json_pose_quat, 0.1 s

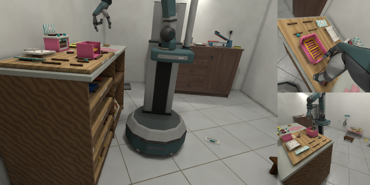R 277 -407 991, -6 26 -96, 35 -90 -26, 41, tips 15 8 124, 15 85 126, 6 44 74. Base. Camera 1283 -103 1012, -92 -6 -39, -9 99 6
{"arm": {"position": [0.277, -0.407, 0.991], "rotation": [0.134, -0.974, -0.181, 0.007], "gripper": 0.041, "thumb": [0.015, 0.008, 0.124], "index": [0.015, 0.085, 0.126], "middle": [0.006, 0.044, 0.074]}, "base": [0.000, 0.000, 0.000]}

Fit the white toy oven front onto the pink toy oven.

{"arm": {"rotation": [0.133, -0.974, -0.181, 0.008], "thumb": [0.015, 0.009, 0.124]}, "base": [-0.036, 0.000, 0.000]}
